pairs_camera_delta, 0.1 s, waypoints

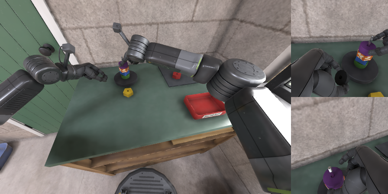R -113 -199 541, -63 25 74, 43 -68 60, 42, tips 15 7 125, 15 86 125, 6 43 74, -10 41 66, -21 39 60. L -218 -103 503, 64 34 69, 30 71 -63, 18, tips 16 -24 124, 16 -69 125, 6 -45 63, -10 -43 56, -22 -42 51. Base. Head 2 39. Camera 403, 0 -66 -75

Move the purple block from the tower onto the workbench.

R: position x=-9 y=+8 z=+16 rotation rx=+0.0 ry=+0.0 rz=+0.1 thumb thumb_x=+0 thumb_y=+0 thumb_z=+0 index index_x=+0 index_y=+0 index_z=+0 middle middle_x=+0 middle_y=+1 middle_z=+0 ring ring_x=+0 ring_y=+0 ring_z=+0 little little_x=+0 little_y=+0 little_z=+0 | L: position x=+0 y=+0 z=+0 rotation rx=-0.1 ry=-0.5 rz=+0.5 grip=-15 thumb thumb_x=+1 thumb_y=-11 thumb_z=-2 index index_x=+1 index_y=+11 index_z=-3 middle middle_x=+0 middle_y=+1 middle_z=+0 ring ring_x=+0 ring_y=+0 ring_z=+0 little little_x=+1 little_y=+0 little_z=+1 | base forward=+0 left=+0 turn_left=+0.0 | head pan=+0.4 tilt=-0.3
